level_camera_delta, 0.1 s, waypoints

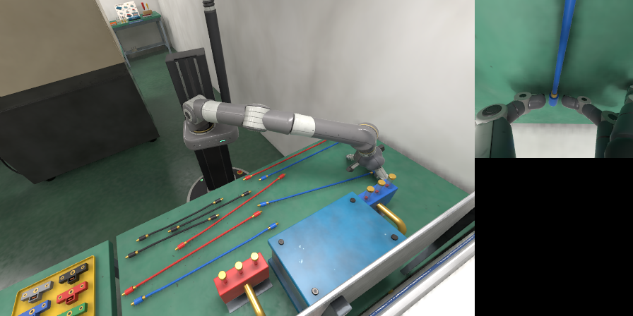R 519 797 650, 44 89 11, -29 2 96, 26, tips 0 -26 158, 30 127 155, 0 23 160, -30 124 157. Base. Camera 811, -9 70 71, 99 12 0

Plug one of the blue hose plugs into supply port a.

R500513500499500500495t500504501i500497502m500496500r500499501 B500500500
